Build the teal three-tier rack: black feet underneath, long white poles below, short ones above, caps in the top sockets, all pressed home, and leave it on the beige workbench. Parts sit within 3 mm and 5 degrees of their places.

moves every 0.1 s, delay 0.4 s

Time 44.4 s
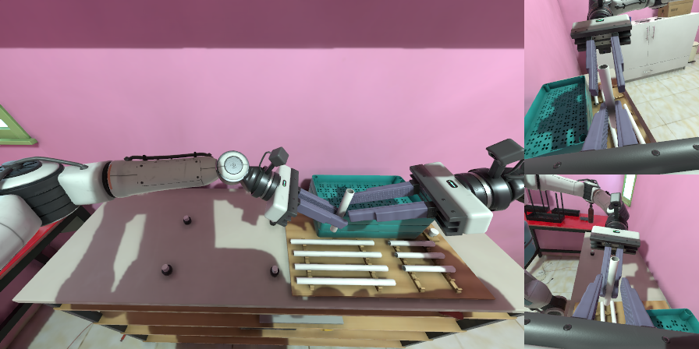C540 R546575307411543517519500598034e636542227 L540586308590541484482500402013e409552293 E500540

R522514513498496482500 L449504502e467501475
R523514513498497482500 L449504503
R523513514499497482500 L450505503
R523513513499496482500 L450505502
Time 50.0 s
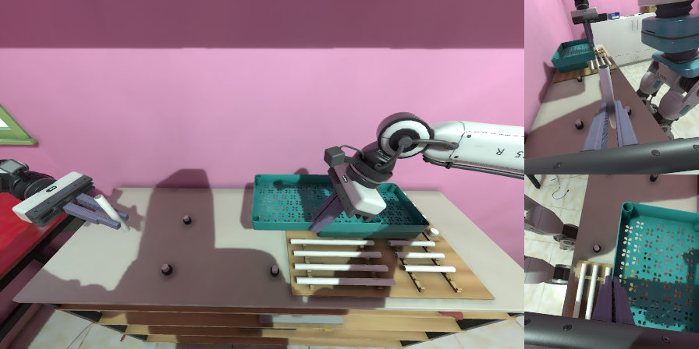C540 R524599309467594500501501600002e613530276 L411597314589542483482500402013e368553254 E500540

R449513488e457500524
R450513488e456501521
R450514488
R451514489
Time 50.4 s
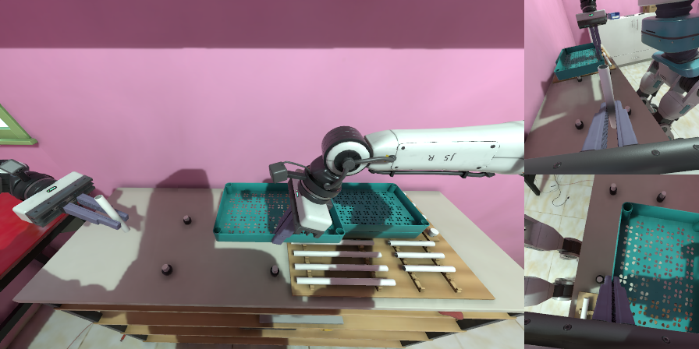C540 R501604304466594500501501600002e596528289 L411597314589542483482500402013e368553254 E500540

R457516490
R466519492
R480521496
R493521499
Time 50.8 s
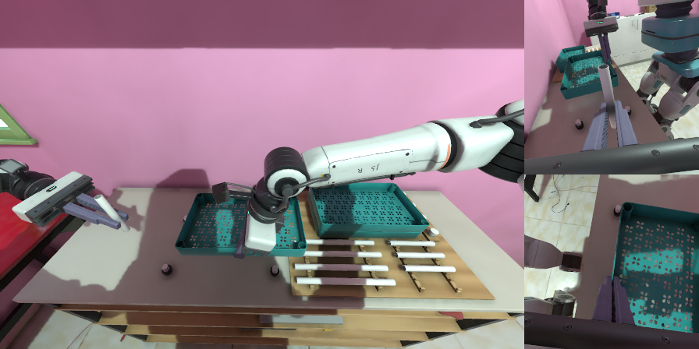C540 R479610298466594500501501600002e575530297 L411597314589542483482500402013e368553254 E500540

R499513500
R500504500
hold
hold
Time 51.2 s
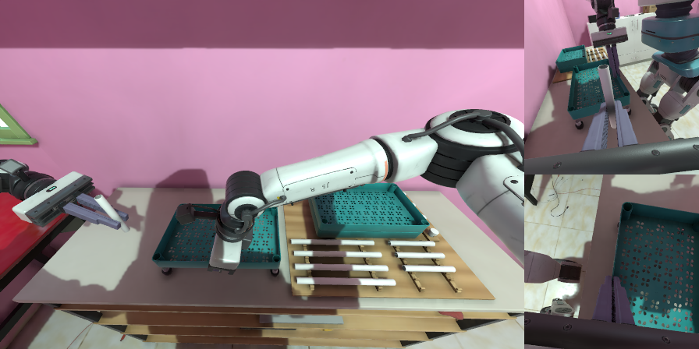C540 R469620296466594500501501600002e564535299 L411597314589542483482500402013e368553254 E500540

R501501501
R501502501
R501502501
hold
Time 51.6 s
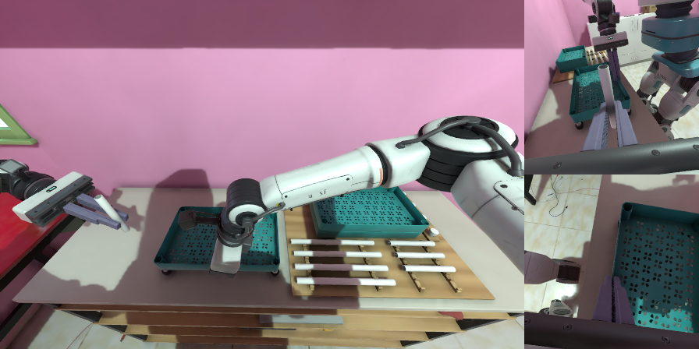C540 R469621296466594500501501600002e564536299 L411597314589542483482500402013e368553254 E500540

hold
hold
R499500500501500500500
hold
